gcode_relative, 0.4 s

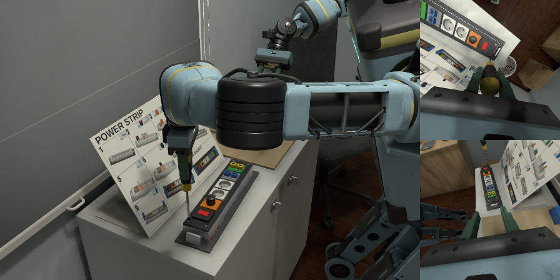R 359 -271 250, 21 76 -62, 96 -27 0, 46. L 499 175 213, 0 0 -100, -5 100 0, 33. Base. Camera 270 922 753, 19 -84 -51, -98 -21 -2

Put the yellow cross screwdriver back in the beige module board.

T2 G91 G1 X-0.9 Y-0.1 Z22.6 A0.2 B0.1 C1.5 S0.0
